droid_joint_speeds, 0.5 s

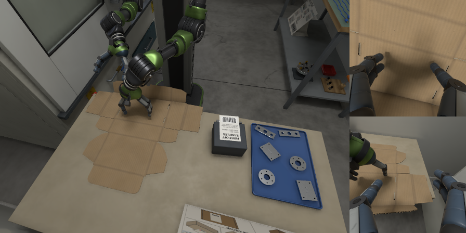R joints -7 -24 129 34 -54 61, 497 -150 952, 87 -11 -47, -1 -98 21, 109, tips 0 -64 145, 12 62 147, -12 62 147. L joints -21 19 81 29 -74 115, 598 -10 837, 15 7 -99, 17 -98 -4, 98, tips 0 57 146, 12 -58 147, -12 -58 146. Torso joints 637. Base. Camera 1015 299 1472, -55 -17 -82, -24 97 -4

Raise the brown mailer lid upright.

[0.26, 0.28, -0.17, 0.02, -0.33, -1.47, 0.13, 0.000, 0.000, 0.000, 0.000, 0.000, 0.000, 0.000, 0.000, 0.000, -0.02, -0.05, 0.10, -0.16, 0.06, 0.37, 0.29, 0.000, 0.003, -0.001, 0.000, 0.003, -0.003, 0.000, -0.001, 0.000, 0.000, 0.000, 0.000, 0.000]
